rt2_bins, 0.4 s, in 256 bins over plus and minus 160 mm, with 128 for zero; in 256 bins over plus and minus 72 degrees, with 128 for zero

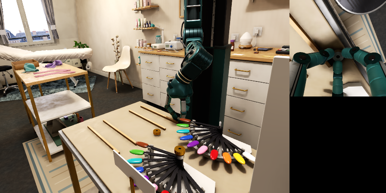R 352 90 28, 0 0 -100, -29 96 0, 17, tips 0 -16 152, 15 9 153, -14 8 153. Base. Camera 942 424 377, -71 -61 -35, -63 77 -6

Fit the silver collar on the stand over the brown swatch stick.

0 128 128 136 128 128 128 252 128 127 129 130 129 129 126 129 129 128 128 128
